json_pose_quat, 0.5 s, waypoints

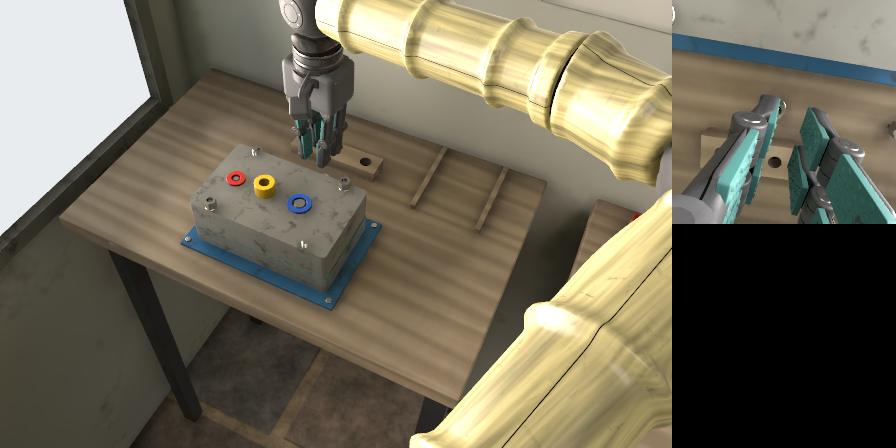R 763 -144 76, 0 -1 -100, 39 92 -1, 19. Camera 116 -295 707, 62 12 -77, 20 -98 0
{"arm": {"position": [0.763, -0.144, 0.076], "rotation": [0.000, 0.198, 0.980, -0.003], "gripper": 0.019}}

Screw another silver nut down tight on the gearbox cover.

{"arm": {"position": [0.761, -0.150, 0.021], "rotation": [0.000, 0.194, 0.981, -0.003]}}
